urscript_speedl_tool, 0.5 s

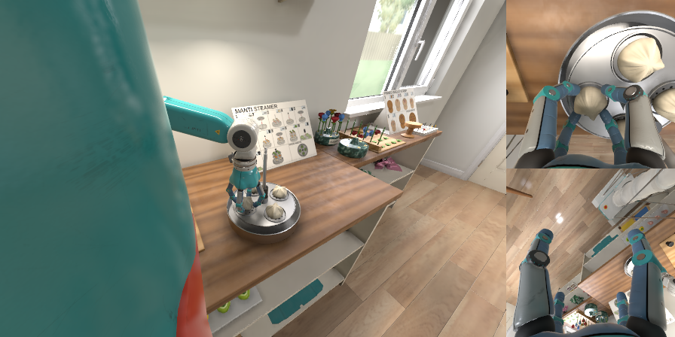R 328 -77 15, 0 100 0, -50 0 87, 126, tips 0 -73 123, 72 0 123, 0 72 123, -72 0 123. L -23 352 377, -1 100 1, 29 0 96, 46, tips 0 29 123, 29 0 123, 0 -30 123, -29 0 123. Base. Head 60 32. Camera 428, 0 53 85, 100 0 0

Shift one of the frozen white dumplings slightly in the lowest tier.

speedl(in_tool([0.000, 0.000, 0.000, 0.00, 0.00, 0.00]), a=5) # right
rq_move(0) # right
set_thumb([0.000, 0.000, 0.000]) # right
set_index([0.000, 0.000, 0.000]) # right
set_middle([0.000, 0.000, 0.000]) # right
set_ring([0.000, 0.000, 0.000]) # right
speedl(in_tool([-0.006, -0.006, 0.000, 0.00, 0.00, 0.00]), a=5) # left
rq_move(192) # left
set_thumb([0.000, 0.000, 0.000]) # left
set_index([0.000, 0.000, 0.000]) # left
set_middle([0.000, 0.000, 0.000]) # left
set_ring([0.000, 0.000, 0.000]) # left
set_base([0.000, 0.000, 0.000])
set_head([0.00, 0.00])
